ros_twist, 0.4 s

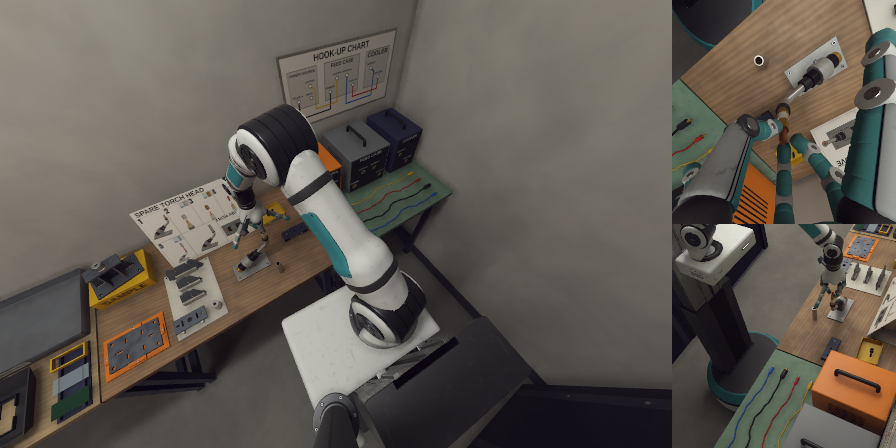R 587 181 242, 0 0 -100, 99 12 0, 17, tips 0 -17 147, 112 -37 129, 9 14 147, -10 14 146, -111 -36 131. Base. Camera 5 154 1006, 49 -27 -83, -48 -88 0

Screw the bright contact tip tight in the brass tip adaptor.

twist: {linear: {x: -0.002, y: 0.000, z: -0.002}, angular: {x: -0.01, y: -0.01, z: 1.97}}
gripper: {position: 0.018}
thumb: {thumb_x: 0.000, thumb_y: 0.000, thumb_z: 0.000}
index: {index_x: 0.000, index_y: 0.000, index_z: 0.000}
middle: {middle_x: 0.000, middle_y: 0.000, middle_z: 0.000}
ring: {ring_x: 0.000, ring_y: 0.000, ring_z: 0.000}
little: {little_x: 0.000, little_y: 0.000, little_z: 0.000}
cmd_vel: {linear: {x: 0.000, y: 0.000}, angular: {z: 0.000}}
